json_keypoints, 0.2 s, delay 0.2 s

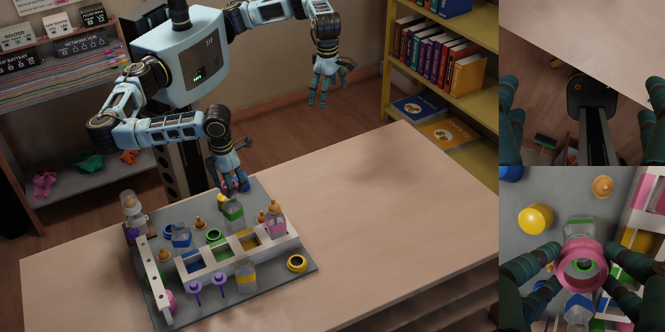R 469 -329 171, -1 0 -100, 95 -31 -1, 36, tips 19 -26 130, 19 27 131, -19 27 131, -19 -26 131. L 539 91 254, 0 0 -100, 0 -100 0, 112, tips 19 66 131, 19 -66 131, -19 -66 131, -19 66 131. Base. Camera 1221 -1055 1107, -52 56 -64, 79 60 -11
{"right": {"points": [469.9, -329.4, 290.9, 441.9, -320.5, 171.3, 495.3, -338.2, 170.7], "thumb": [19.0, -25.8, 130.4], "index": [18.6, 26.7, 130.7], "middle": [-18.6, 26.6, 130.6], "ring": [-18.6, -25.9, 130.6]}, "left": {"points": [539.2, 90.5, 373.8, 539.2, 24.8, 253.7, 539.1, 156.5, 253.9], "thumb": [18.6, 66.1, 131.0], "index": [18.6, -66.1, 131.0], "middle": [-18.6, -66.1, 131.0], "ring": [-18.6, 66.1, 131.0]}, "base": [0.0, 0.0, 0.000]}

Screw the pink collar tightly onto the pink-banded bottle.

{"right": {"points": [595.4, -320.4, 327.9, 575.3, -316.4, 207.9, 615.7, -324.3, 207.9], "thumb": [18.6, -13.3, 127.1], "index": [18.6, 6.8, 125.2], "middle": [-18.6, 7.0, 125.1], "ring": [-18.6, -6.1, 124.5]}, "left": {"points": [539.4, 90.6, 373.4, 539.3, 25.0, 253.3, 539.3, 156.7, 253.5]}, "base": [-0.1, -0.1, 0.000]}
